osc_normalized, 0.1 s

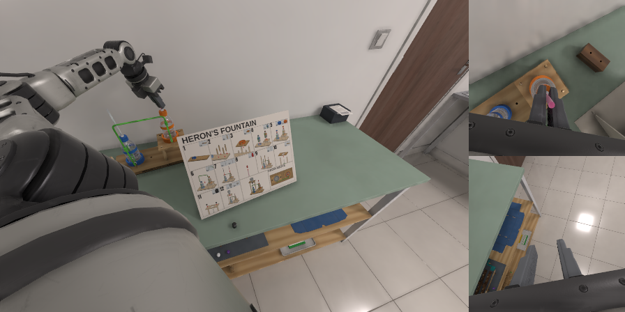R 430 -320 386, 57 0 -82, 0 -100 0, 31. L 332 707 267, 36 14 -92, 35 -94 -1, 5. Base. Head 45 43. Camera 98 58 574, 51 51 -69, 71 -71 0

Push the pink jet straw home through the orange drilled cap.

[0.000, 0.000, 0.000, 0.000, 0.000, 0.000, 0.43, -0.001, 0.001, -0.023, 0.000, 0.000, 0.000, 1.00, 0.000, 0.000, 0.000, 0.000, 0.000]
